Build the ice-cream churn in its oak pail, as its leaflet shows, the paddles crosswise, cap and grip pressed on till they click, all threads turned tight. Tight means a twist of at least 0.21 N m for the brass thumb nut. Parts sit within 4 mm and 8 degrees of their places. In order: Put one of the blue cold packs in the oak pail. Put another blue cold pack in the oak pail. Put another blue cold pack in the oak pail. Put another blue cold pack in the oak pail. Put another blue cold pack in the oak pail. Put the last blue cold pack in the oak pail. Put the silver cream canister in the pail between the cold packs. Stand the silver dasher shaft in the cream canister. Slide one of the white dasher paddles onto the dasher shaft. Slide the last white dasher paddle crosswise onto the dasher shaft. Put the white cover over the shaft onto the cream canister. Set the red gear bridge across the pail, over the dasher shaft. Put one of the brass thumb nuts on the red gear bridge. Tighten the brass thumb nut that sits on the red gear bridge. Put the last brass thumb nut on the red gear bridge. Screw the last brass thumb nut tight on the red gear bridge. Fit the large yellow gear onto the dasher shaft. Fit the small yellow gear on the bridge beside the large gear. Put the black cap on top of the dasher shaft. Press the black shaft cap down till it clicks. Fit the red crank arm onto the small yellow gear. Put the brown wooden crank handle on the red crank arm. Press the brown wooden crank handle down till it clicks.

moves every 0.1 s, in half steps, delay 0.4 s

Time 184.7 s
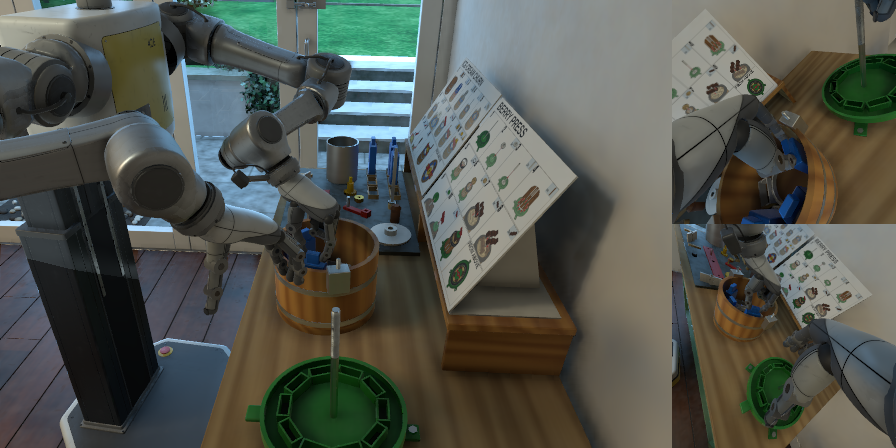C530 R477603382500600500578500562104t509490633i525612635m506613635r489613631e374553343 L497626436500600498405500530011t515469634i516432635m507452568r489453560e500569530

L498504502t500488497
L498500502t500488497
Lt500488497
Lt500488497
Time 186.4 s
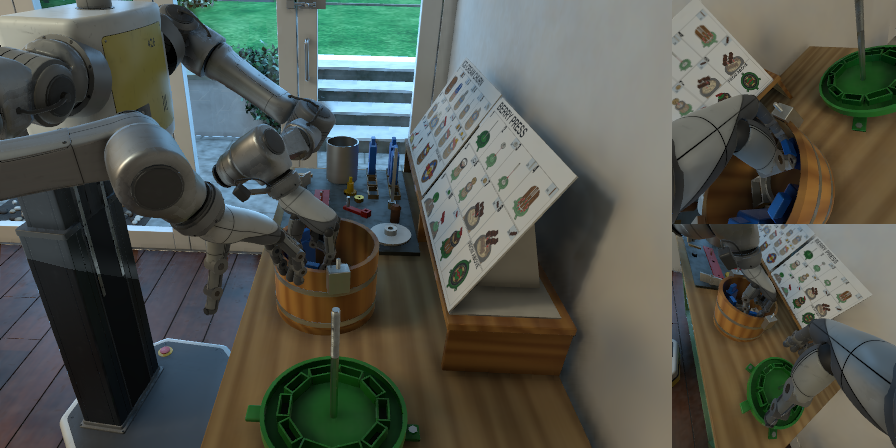C530 R477603382500600500578500562104t509490633i525612635m506613635r489613631e374553343 L497631436499600498405500530011t515469634i516432635m507452568r489453560e489596532

Lt500498499i500502499
Lt500501500i500499500
hold
Lt500501500i500499500
Lt500501500
Lt500503500i500497500
Lt499505500i500494500m500500502r500502504
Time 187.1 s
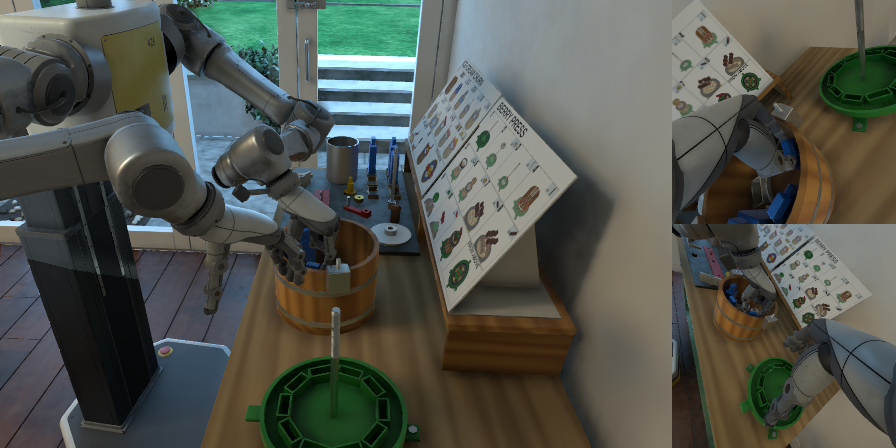C530 R478603382500600500578500562104t509490633i525612635m506613635r489613631e374553343 L497631436500600498405500530013t515470634i516430636m507452568r489453560e489596532

Lt500503500i500495500m500501508r500501505
Lm500501509r500501506
Lm500501508r500501506
Lm500500505r500501505
Li500501500r500502504
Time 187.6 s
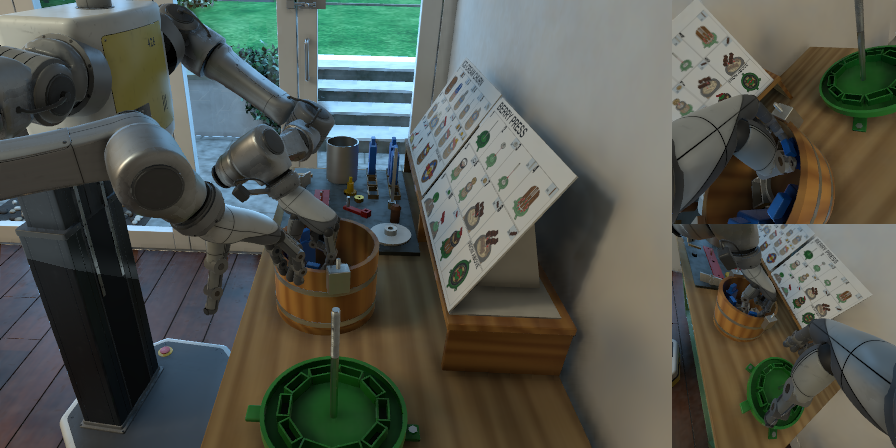C530 R477603382500600500578500562104t509490633i525612635m506613635r489613631e374553343 L497631436500600498405500530016t515472634i516428636m507452568r489453560e489596532

Lm500500502
L498492502
L498470502r500500501e522460497
L498448502t500501500i500498500e538428495
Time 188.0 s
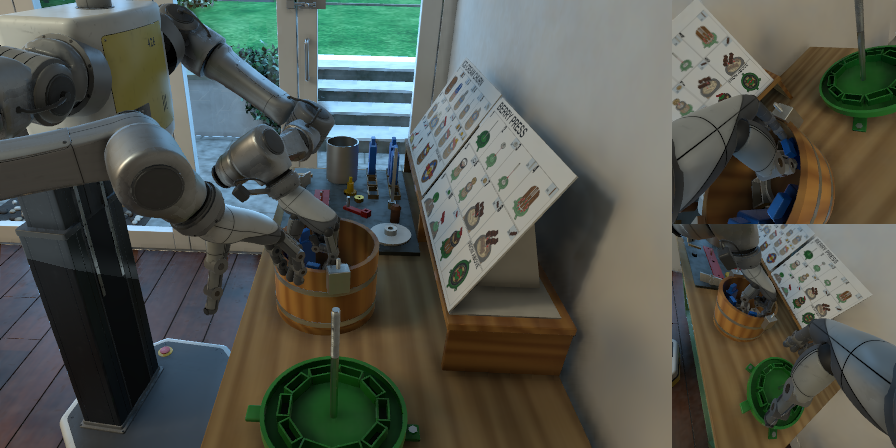C530 R477603382500600500578500562104t509490633i525612635m506613635r489613631e374553343 L497631436500600498405500530020t514475634i516424636m507453578r489456569e489596532

L500442504t500502500i500497500e536424495
L502452510500502500500e522452501
L507466528500506500500t500502500e517472525
L514478552502512500500
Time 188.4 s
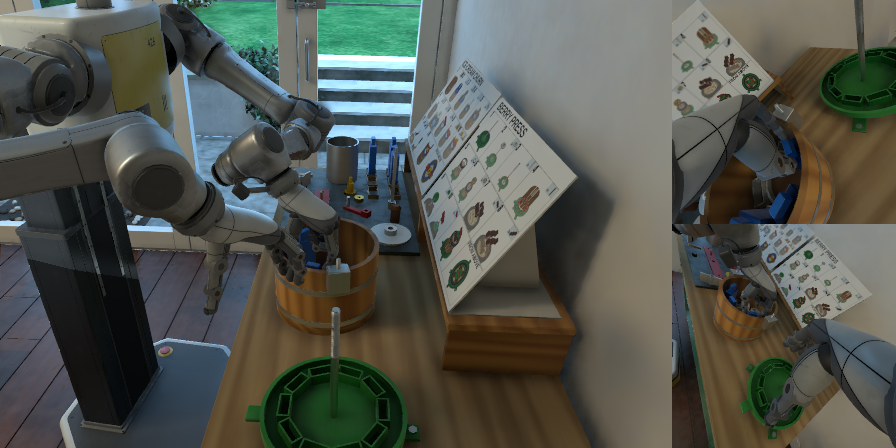C530 R477603382500600500578500562104t509490633i525612635m506613635r489613631e374553343 L497629436500600498405501530020t514475634i516424636m507453579r489457571e490593532

L528484583502518500500m500500501
L537488609504524500500
L542490627504530498500e514476650
L542490635504532498500e503464662
